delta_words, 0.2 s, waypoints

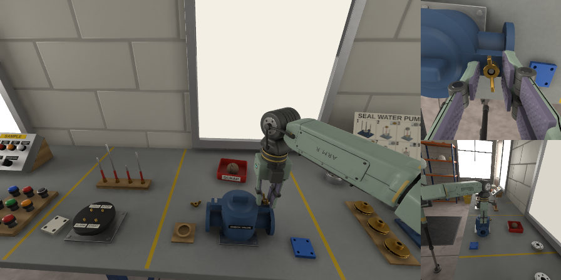R 164 429 418, -1 100 0, 100 1 2, 26. Base. Camera 1367, 0 48 88, 100 0 0

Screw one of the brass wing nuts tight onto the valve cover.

R up 1 tipaway 0 open 11 B500500500
